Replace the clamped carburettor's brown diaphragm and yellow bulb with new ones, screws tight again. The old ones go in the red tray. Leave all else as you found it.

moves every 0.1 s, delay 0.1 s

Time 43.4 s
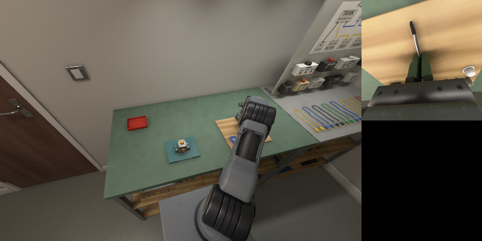C547 R600674400500600500598500518005e565586334 E485547

R499499500500511500500
R499500500500510500500
R499500500500508500500
R499501499499506500500
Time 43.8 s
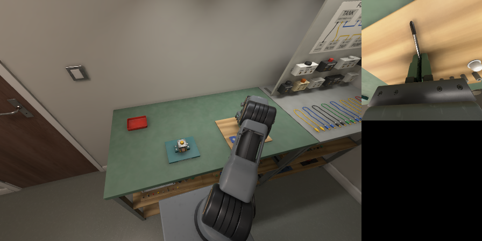C547 R600674400500600500600500503005e564585334 E485547

R500501499499504500500
R500501500
hold
hold
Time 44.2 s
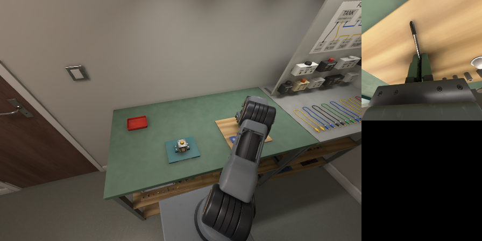C547 R600675400500600500600500496005e564585334 E485547

R500500500500500500539
hold
hold
hold
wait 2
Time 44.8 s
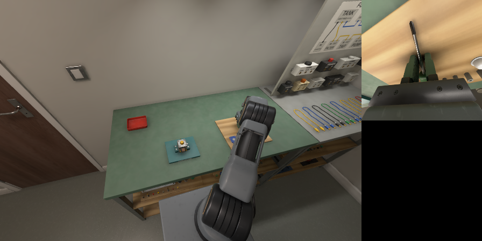C547 R600675400500600500600500496021e565586334 E485547

hold
hold
R500498500
R500489500
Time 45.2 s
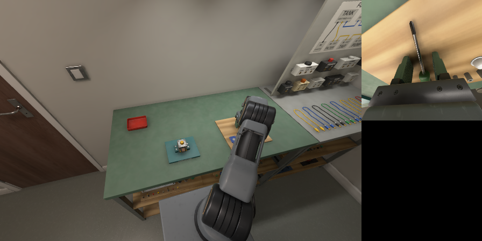C547 R600675400500600500600500496044e564586334 E485547

R500479498
R500472485
R499471471
R499477459
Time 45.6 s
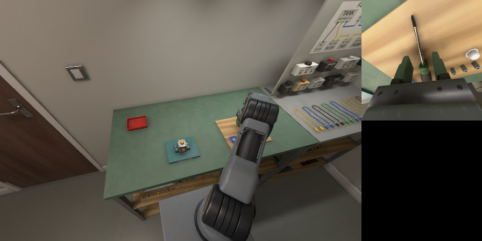C548 R600667397500600500600500496044e564579331 E485547

R499487453
R499493460
R499496473
R500498487
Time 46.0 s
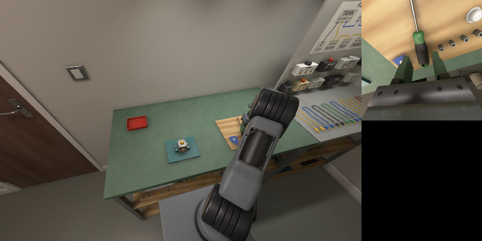C547 R599660380500600500600500496044e562564320 E485547

hold
hold
hold
R499510500
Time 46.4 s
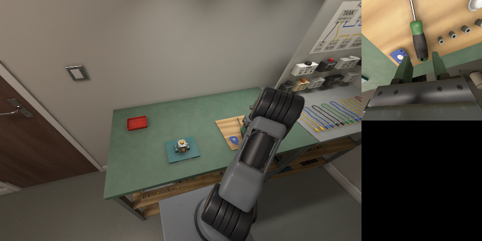C547 R599660376500600500600500496044e561562318 E485547

R499520500
R499527500
R500527500
R500523499
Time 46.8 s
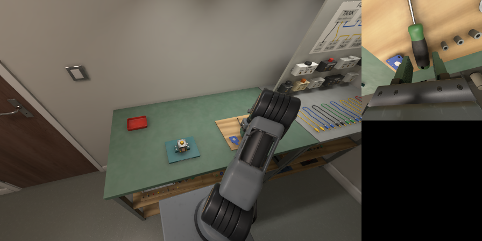C547 R599668376500600499600500496044e563565321 E485547

R500518499
R500510500
hold
hold
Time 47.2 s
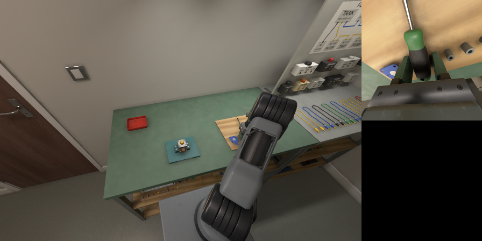C547 R599675376500600500600500496044e565569323 E485547

hold
R500500500500500500492
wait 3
R500500500500500500492
hold
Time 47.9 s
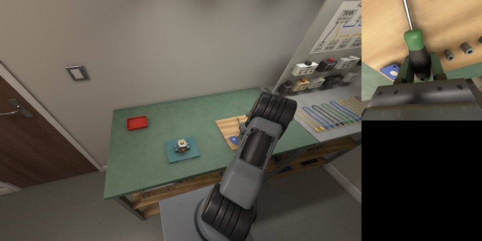C547 R599675376500600500600500496036e565569323 E485547

R500500500500500500492
hold
R500500500500500500492
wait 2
R500489500
R499477499
